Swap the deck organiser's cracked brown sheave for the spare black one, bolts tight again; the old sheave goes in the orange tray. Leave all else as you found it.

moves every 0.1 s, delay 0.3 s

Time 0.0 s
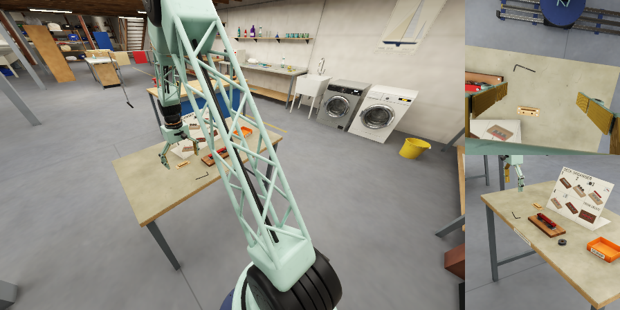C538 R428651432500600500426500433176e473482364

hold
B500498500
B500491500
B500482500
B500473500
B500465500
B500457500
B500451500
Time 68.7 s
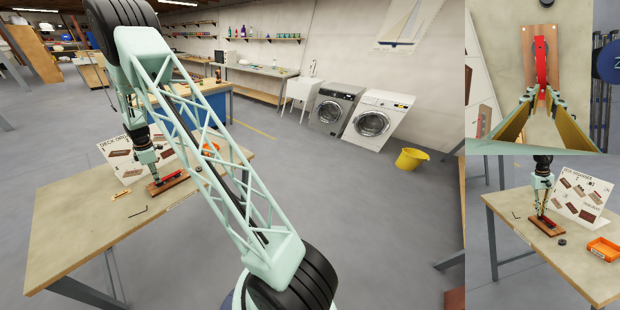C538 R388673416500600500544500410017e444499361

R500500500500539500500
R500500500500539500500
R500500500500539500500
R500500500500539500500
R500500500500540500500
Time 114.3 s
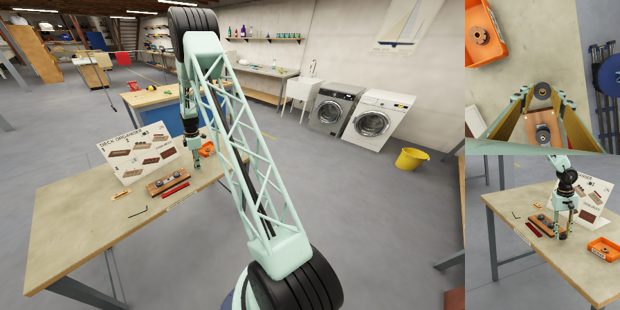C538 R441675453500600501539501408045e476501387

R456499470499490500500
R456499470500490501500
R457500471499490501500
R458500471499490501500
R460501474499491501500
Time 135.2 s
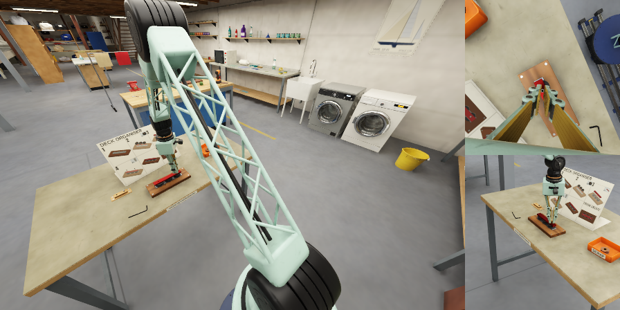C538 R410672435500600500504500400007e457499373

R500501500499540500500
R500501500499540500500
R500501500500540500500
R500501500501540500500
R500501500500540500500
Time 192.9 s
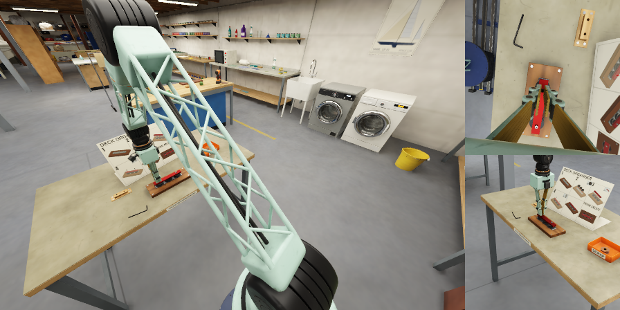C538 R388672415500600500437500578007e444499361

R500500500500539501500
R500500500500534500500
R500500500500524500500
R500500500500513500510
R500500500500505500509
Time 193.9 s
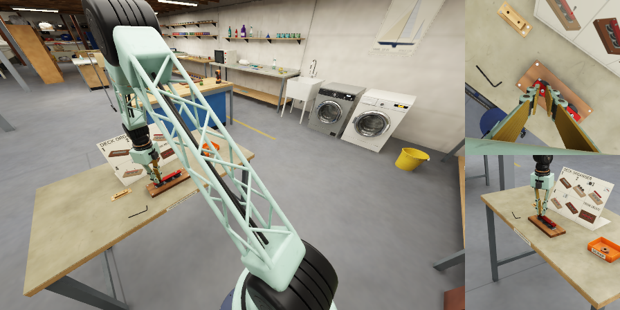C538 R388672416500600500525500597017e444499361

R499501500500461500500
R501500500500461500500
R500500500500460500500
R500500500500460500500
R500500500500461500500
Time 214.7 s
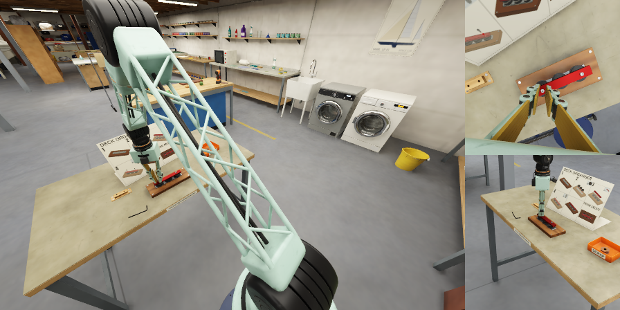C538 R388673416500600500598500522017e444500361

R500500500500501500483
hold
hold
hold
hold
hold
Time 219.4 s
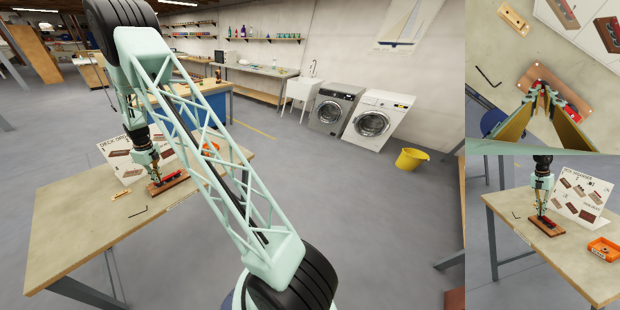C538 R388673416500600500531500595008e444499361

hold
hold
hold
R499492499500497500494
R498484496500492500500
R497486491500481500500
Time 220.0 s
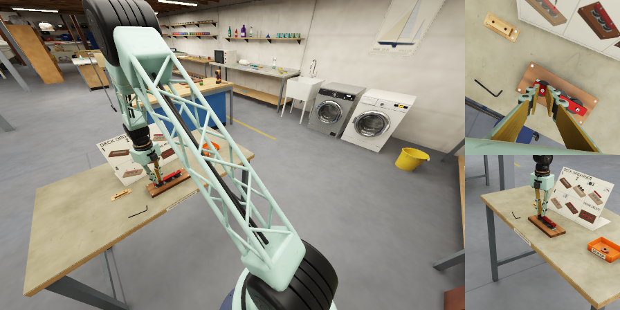C538 R388673416500600500545500590020e444499361

R495496487500469500500
R494501485500464499500
R495500484500463499500
R494500484499463500500
R494500484499463500500
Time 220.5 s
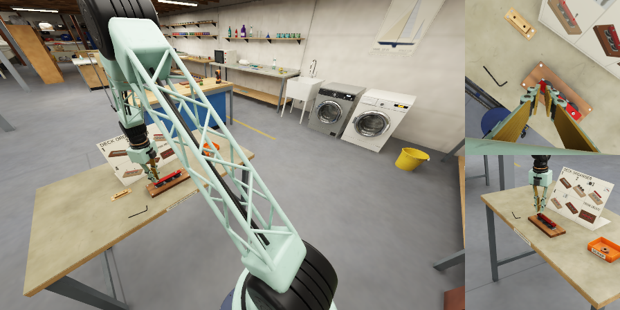C538 R387669412499600500517500599014e445496358

R494500484499463500500
R494500484500463500500
R494500484500463500500
R494500483499462500500
R493500484499463500500
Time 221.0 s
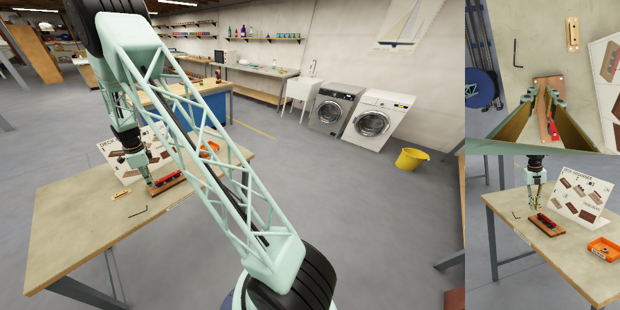C538 R383668403500600500448500585014e442494353

R493500484499463500500
R494499484500463500500
R494499484500462500500
R494500484499463500500
R494500484499463500500
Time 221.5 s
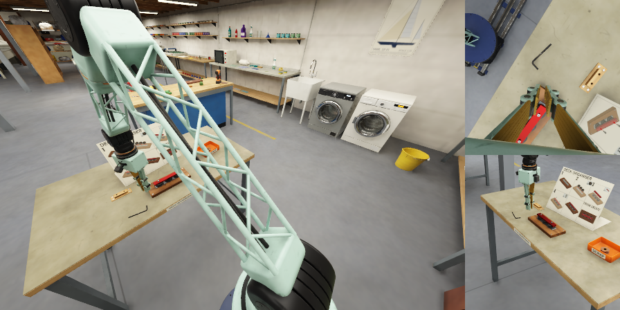C538 R380668394500600500404500530014e439493348

R494500484499463500500
R493500484500462500500
R493501484500463500500
R494500484499463500500
R495499484499463500500
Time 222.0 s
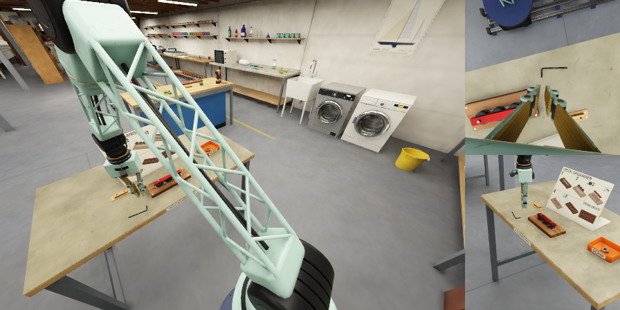C538 R377668385500600500409500459014e437492343

R494500484500463500500
R494500483500463500500
R494501484499463500500
R494501485499462500500
R494502486500463500500
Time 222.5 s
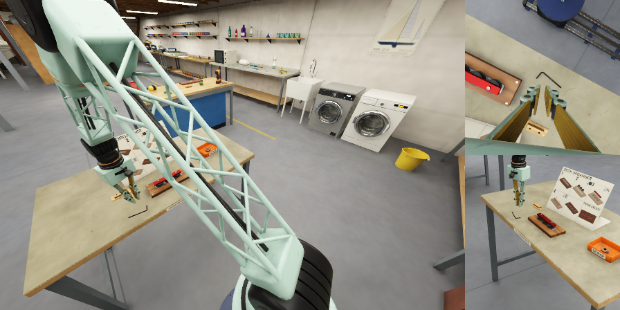C538 R373668376500600500459500409014e434491337

R496504488500465500500
R496507490499467500500
R496514491499478500500
R497519491500490500500
R498521494500497501500
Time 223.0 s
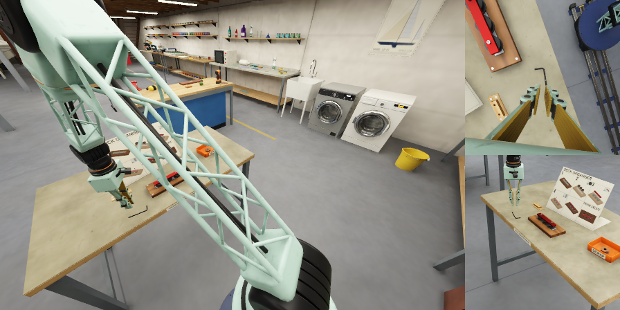C538 R370669369500600501529501404014e432491333

R500518498
R500512500
R500506500
hold
R500501501500500500500
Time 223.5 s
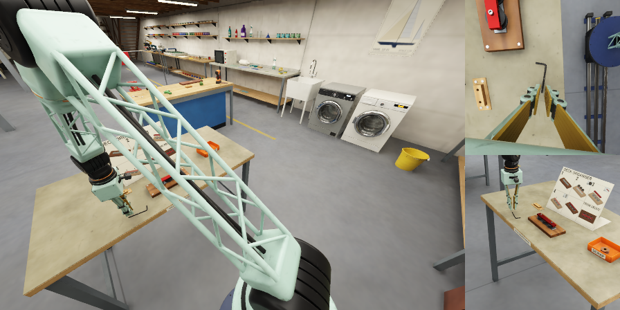C538 R369679365500600500549500413014e426496333

hold
hold
R499504499
R499509498
R499511498
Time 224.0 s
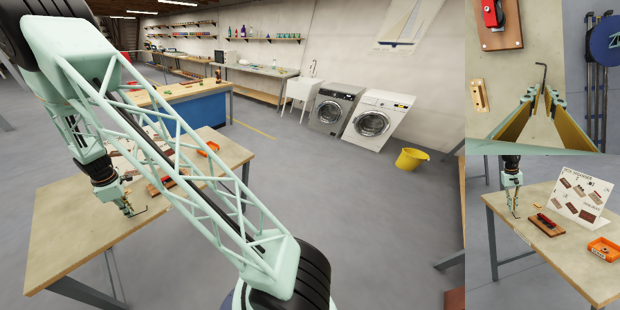C538 R369680365500600500549500413014e426497334

R500511499
R500510500
R500509500
R500505500
hold
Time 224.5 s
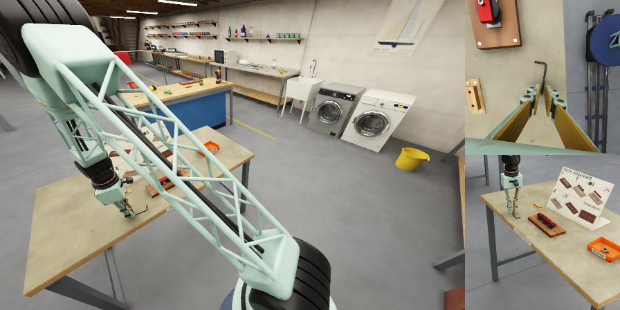C538 R368685364500600500549500413014e423500334

R500504500500500500493
hold
hold
hold
hold
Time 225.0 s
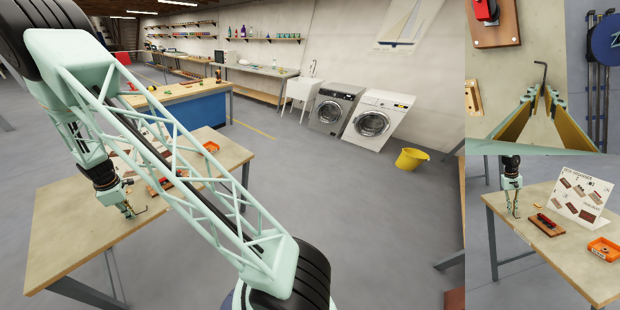C538 R368686365500600500549500413014e422501335

hold
R500493500
R500482500
R501470502
R502466506500501500500
R505470516499508500500
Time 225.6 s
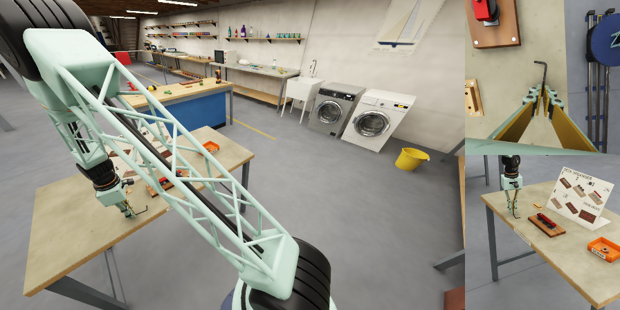C538 R369686364500600500549500413005e423500334

R509477526499516499500
R512487536499521499500
R513496540500523499500
R514500542500523499500
R514501541501523500500
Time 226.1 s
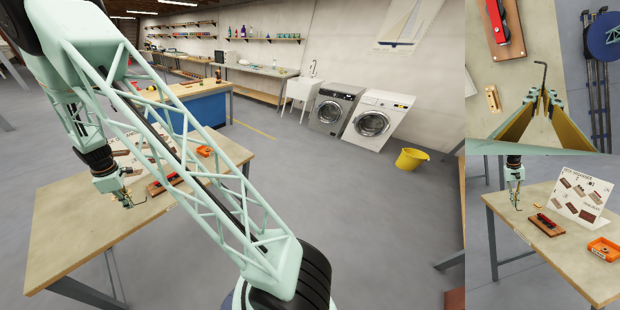C538 R371670371499600500538500407005e432491334

R514500542501523500500
R514500541501523500500
R514500542501523499500
R514500541501523499500
R513501542502523500500
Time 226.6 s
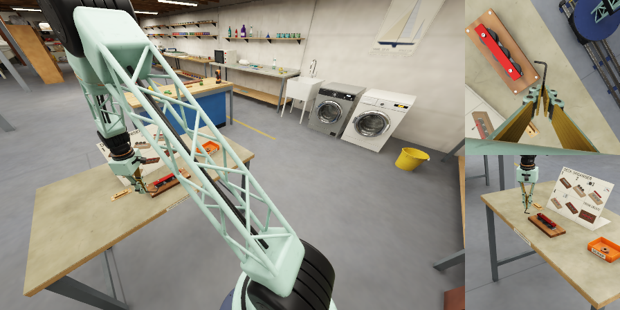C538 R378669393500600499495499400005e438494348

R514501542502523500500
R514500540501522500500
R513501540501522500500
R512501533502519499500
R509501526502515499500
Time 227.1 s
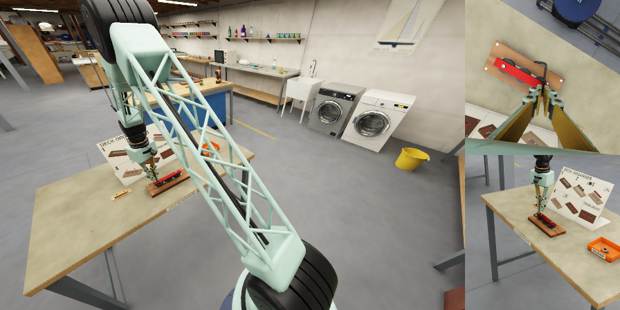C538 R386669416500600499452499412005e444499361

R505505517502509500500
R503509508501504500500
R500509502
R500509501501500500520
R500505500
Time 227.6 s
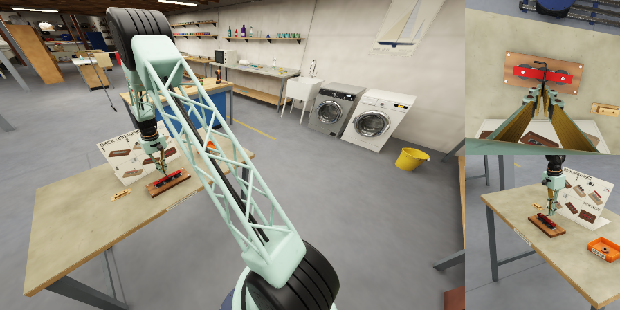C538 R391670433500600499427499432005e448504370

hold
hold
R500501500
R501504501
R501507501
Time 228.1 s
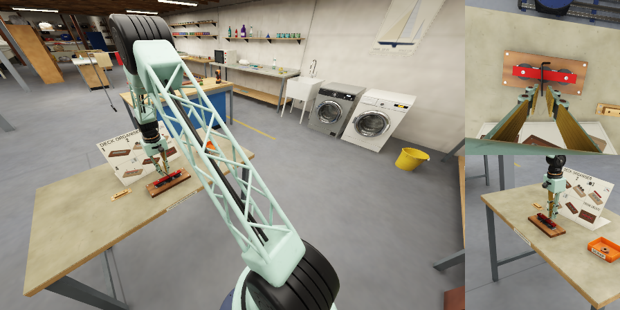C538 R391673433500600499426499433026e447506371

R502508501
R502507501
R501504501
hold
hold
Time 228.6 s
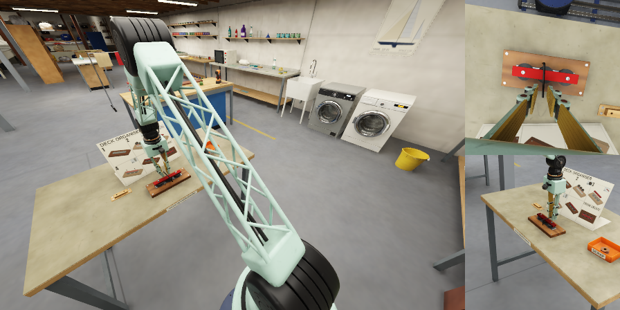C538 R392676434500600499426500433026e447507372

hold
hold
hold
R500500500500500500474
hold
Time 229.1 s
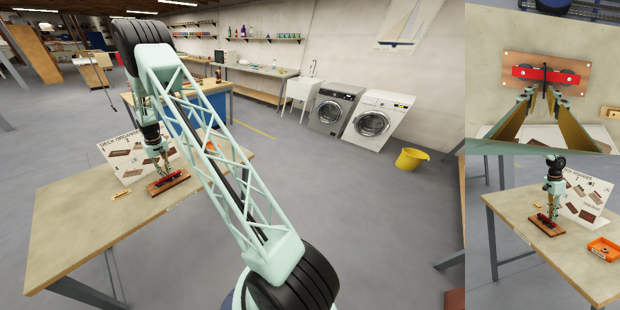C538 R392677434500600500426500433026e447508373

hold
hold
hold
hold
hold
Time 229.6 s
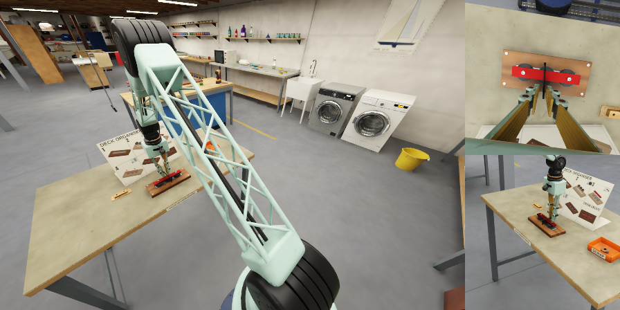C538 R392677434500600500426500433013e447508373

hold
R500500500500500500510
R500500500500500500508
hold
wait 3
R500500500500500500486
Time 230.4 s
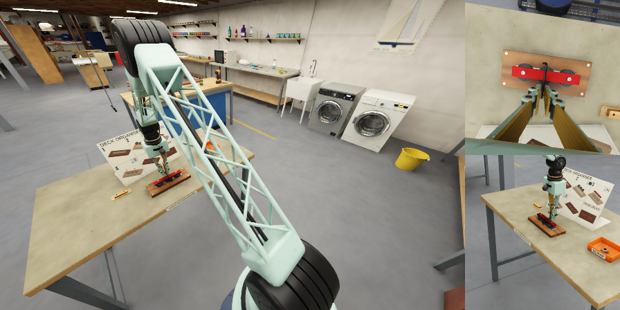C538 R392677434500600500426500433014e447508373

hold
hold
hold
hold
hold
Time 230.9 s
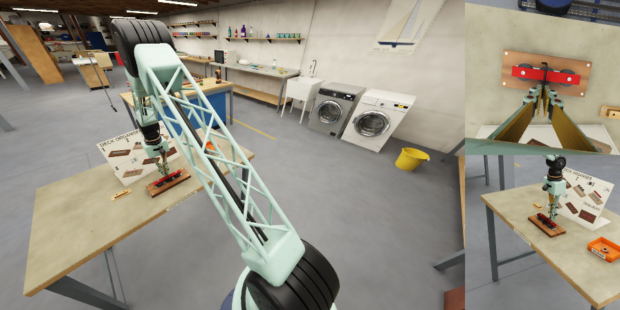C538 R392677434500600500426500433004e447508373

R500499500500500500510
R500499500500500500508
R500500500
hold
R500500500500500500486
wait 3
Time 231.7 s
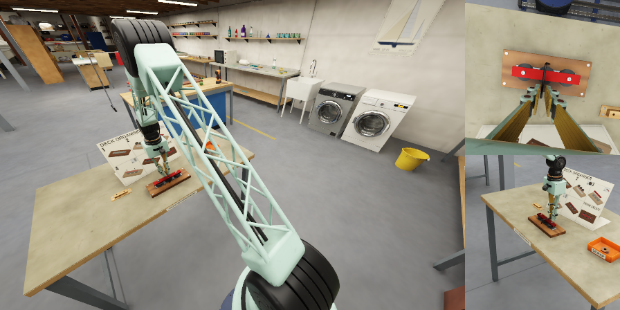C538 R392677434500600500426500433014e447508373

hold
hold
R500491500
R500482500
R501476500
R500478500500498500500
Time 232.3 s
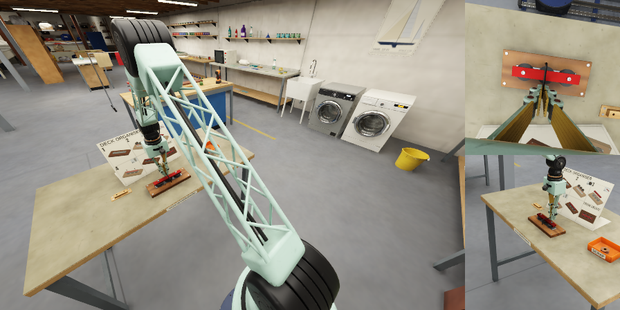C538 R392677434500600500426500433003e447507373

R499484498500491499500
R498491496500482499500
R497498494500472499500
R497500493499466500500
R496501493499465500500
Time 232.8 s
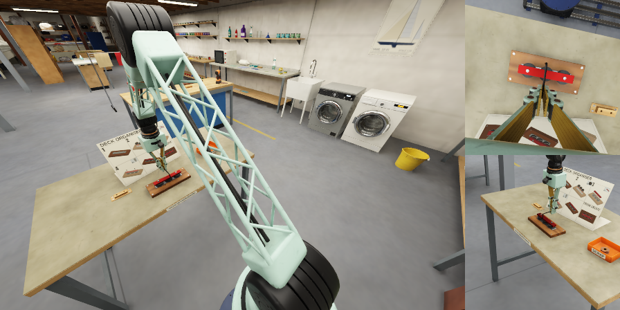C538 R392666434500600500433500426003e450501369

R497502492499465500500
R497501492500465500500
R497501493500467501500
R498501495500476500500
R499501497500485500500
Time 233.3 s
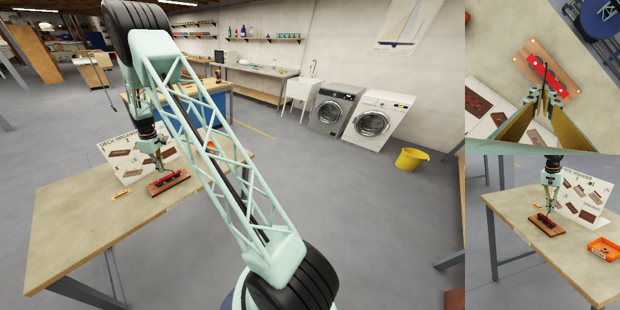C538 R390666430500600500491500400003e448501367

R499500498500491500500
R499500499500495500500
hold
R500500501
hold
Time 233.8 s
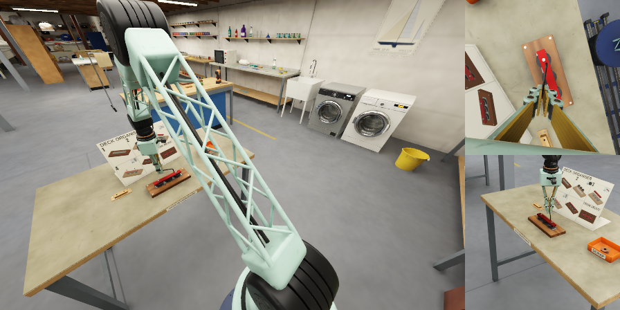C538 R389667427500600500527500404003e447500366

hold
R503501502500499500500
R505501504
R505502504
R504502503
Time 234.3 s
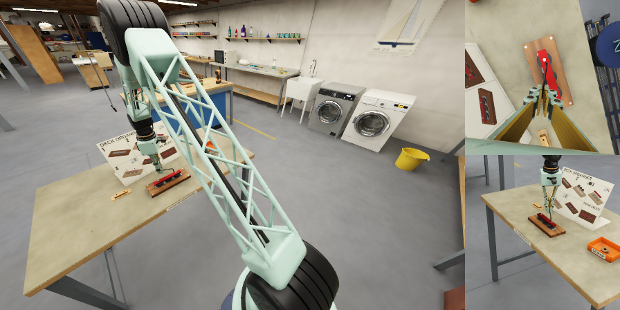C538 R389667428500600500527500404003e447500366

R503502502
R501502501
R500502500
R500502500
hold
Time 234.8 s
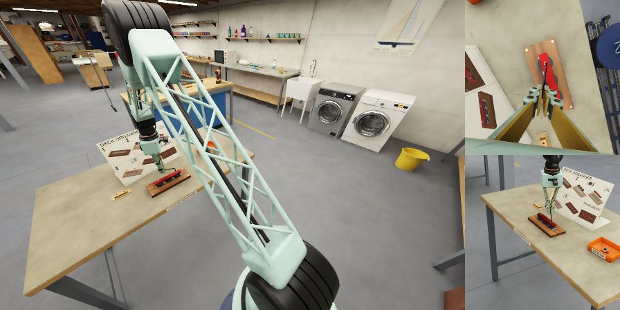C538 R392668429500600500528500404003e449500367

hold
R500500501
hold
R499501501
R499501500
hold
R500502499
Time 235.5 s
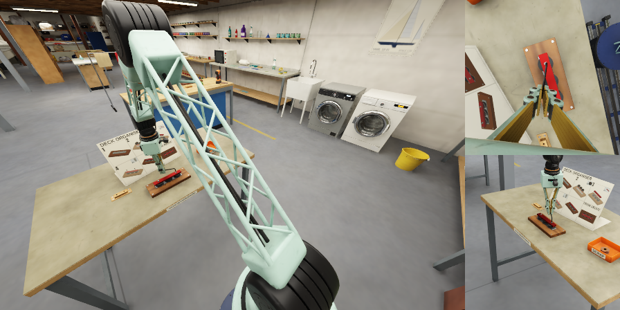C538 R392668430500600500528500404003e448501367

R501502500
hold
hold
R499501505500508500500
R498501510500516500500
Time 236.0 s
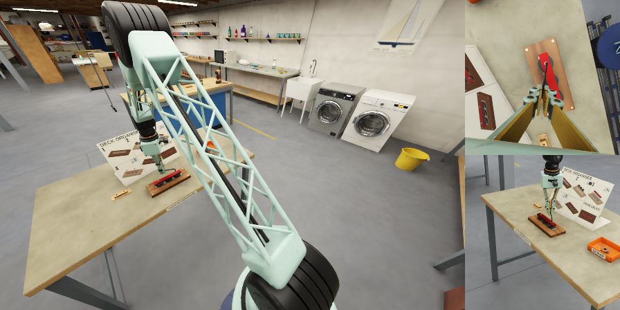C538 R392669430500600500528500404003e448501367

R498501513500518500500
R499501512500518501500
R501500513501519501500
R501501513501519500500
R502501513502519500500
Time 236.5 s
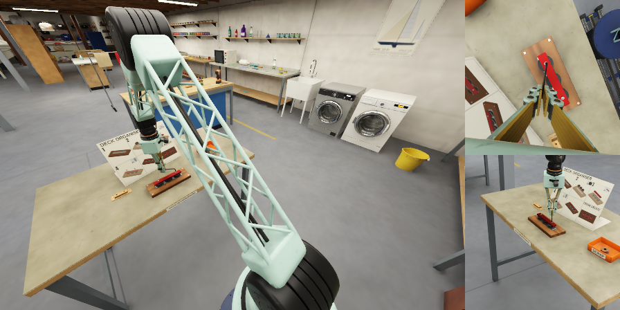C538 R391669433501600499510499401003e448504370

R503501513502519500500
R504501513502518500500
R505501513501518500500
R506501513501519500500
R507501513501519499500
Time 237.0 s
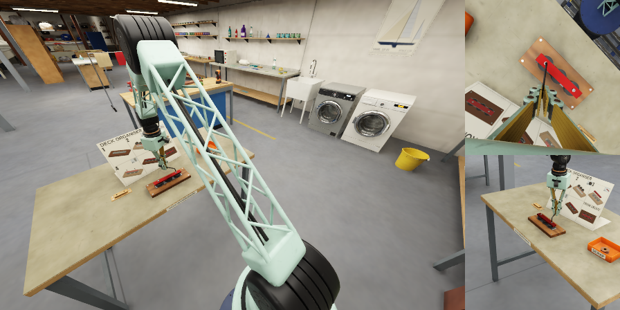C538 R391669440499600499475499403003e449506373

R508501512501518499500
R509501512501519499500
R510501511501519499500
R510501510501518499500
R511501510501518499500
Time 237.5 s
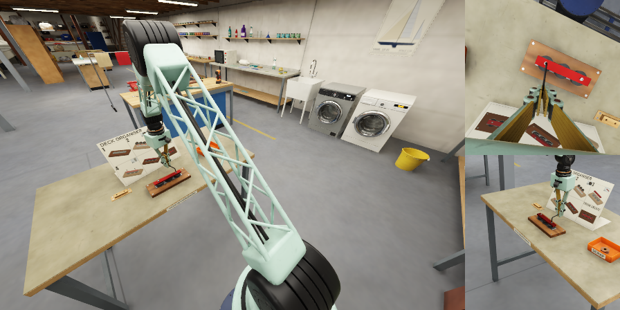C538 R394669446499600499443499418003e451508377

R512501509501519499500
R513501509501519499500
R513501508501519499500
R514501507500519498500
R514501506500519498500
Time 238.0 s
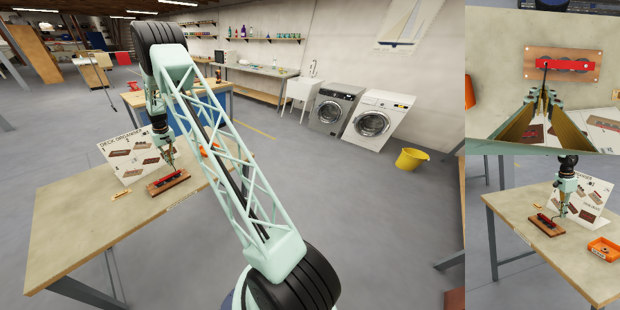C538 R399669450499600499418498442003e454508379

R515501505500519498500
R516501504500519499500
R516501503500519499500
R516501502500519498500
R516501501500519498500
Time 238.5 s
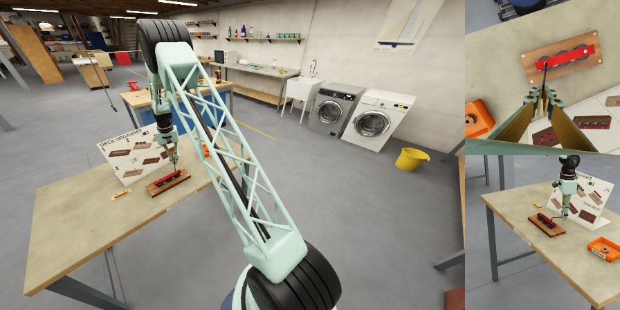C538 R405669453499600500404499474003e458507381

R517501500499519498500
R517501498499519498500
R517501497499519498500
R517501496499520498500
R517501495499520498500
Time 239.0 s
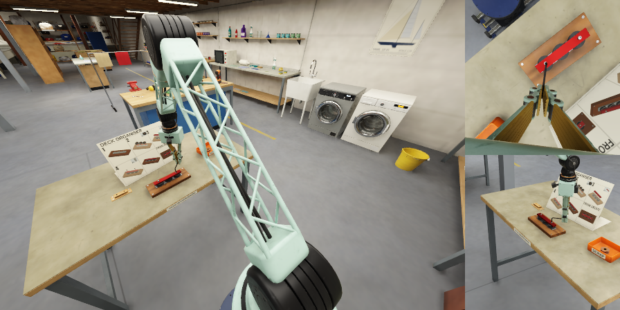C538 R411669454498600500400498508003e461505381

R517501494499519498500
R516501492498519498500
R516501491498520498500
R515501491498518499500
R511501493498512499500
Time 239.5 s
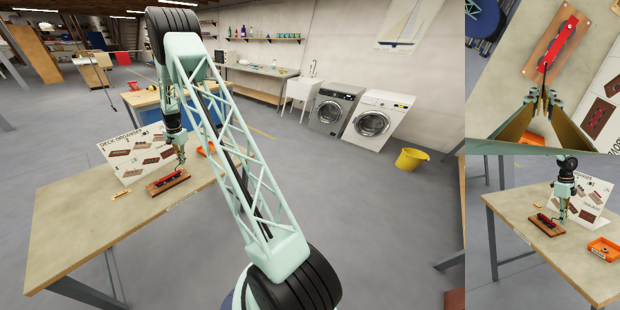C538 R418669452498600501409498542003e465501380

hold
hold
R501501500499497499500
R498501502499493499500
R498500503499494499500
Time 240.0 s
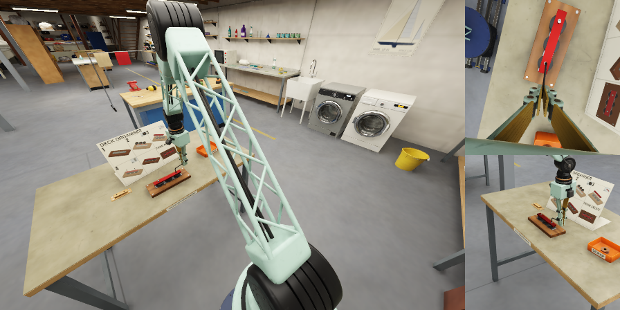C538 R421669450499600501421498561003e467499379

R499498502
R500495501
R500492500501499500500
R500491495499495501500
R496492489499490501500
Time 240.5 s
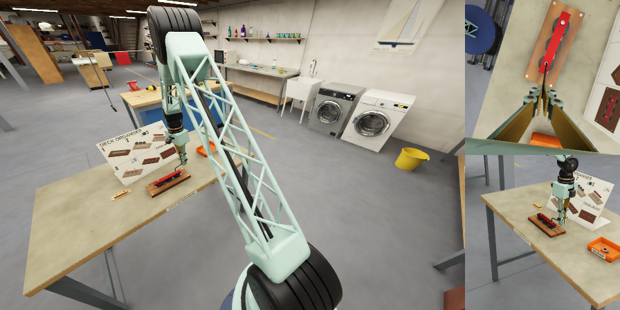C538 R420669451500600499417501556003e465501381

R481497484500480500500
R467500482500471499500
R459502481500466499500
R458501480500465500500
R458501480500466501500
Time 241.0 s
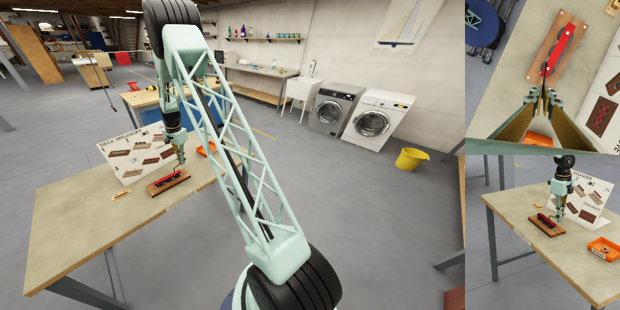C538 R417665447499600500409499541003e464498377

R459501481499466501500
R458501481499465502500
R458501481499466502500
R460501481500467501500
R463501483500469501500
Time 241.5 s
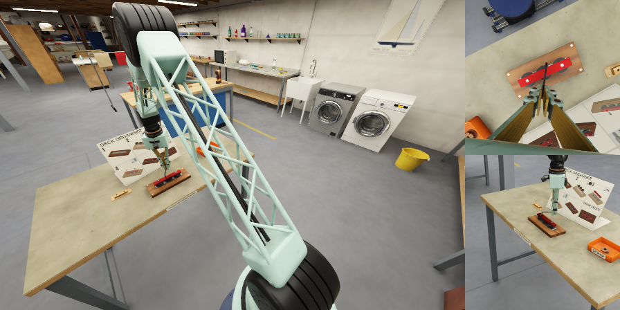C538 R394666436501600500403501476003e450502370

R472500487500477502500
R482501491499485502500
R491501496499492502500
R496500498500496501500
hold
